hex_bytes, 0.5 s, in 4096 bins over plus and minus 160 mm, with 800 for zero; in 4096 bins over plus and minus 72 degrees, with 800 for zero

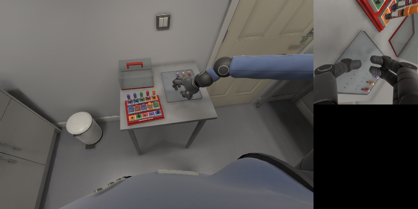R 143 754 590, -35 85 40, -63 -53 57, 20, tips 0 -22 159, 15 20 160, -15 20 160. Base. Head -8 57. Camera 1679, 0 84 54, 100 0 0

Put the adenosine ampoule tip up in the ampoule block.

3DD85C8E69C48D74DFDF1800800800800800800800800800800800800800800
